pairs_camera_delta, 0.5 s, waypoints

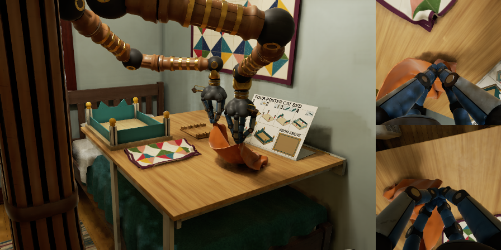R 216 59 1374, -2 96 29, -92 -13 37, 0, tips 0 -9 178, 8 1 180, -4 5 181, -16 1 176. L 130 -30 1671, -1 96 29, -37 -27 89, 4, tips 0 6 182, 6 -5 182, 1 -17 179, -11 0 181. Base. Camera 645, 2 -96 -29

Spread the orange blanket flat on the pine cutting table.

R: position x=+1 y=-48 z=-14 thumb thumb_x=+0 thumb_y=+25 thumb_z=-18 index index_x=-39 index_y=-1 index_z=-31 middle middle_x=+4 middle_y=-41 middle_z=-31 ring ring_x=+29 ring_y=-1 ring_z=-21 | L: position x=+1 y=-48 z=-14 rotation rx=+0.1 ry=+0.8 rz=+0.2 grip=-4 thumb thumb_x=+0 thumb_y=-32 thumb_z=-20 index index_x=-44 index_y=+5 index_z=-32 middle middle_x=-1 middle_y=+36 middle_z=-25 ring ring_x=+40 ring_y=+0 ring_z=-32 | base forward=+0 left=-1 turn_left=+0.0
